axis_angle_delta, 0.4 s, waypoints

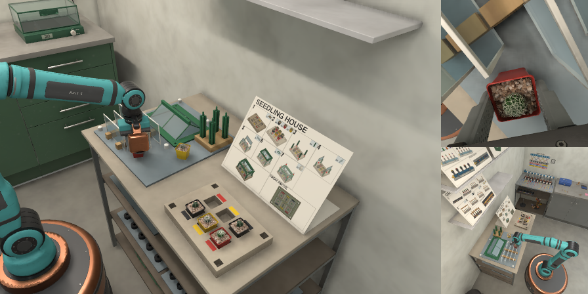R 520 -102 50, 0 0 -100, 89 -45 0, 49. Base. Camera -60 -1062 865, 60 54 -60, 69 -72 4

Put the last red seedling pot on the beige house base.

position: 0.1 -1.7 2.8; rotation: 0.02 0.04 -1.00 2.5; gripper: 4.0
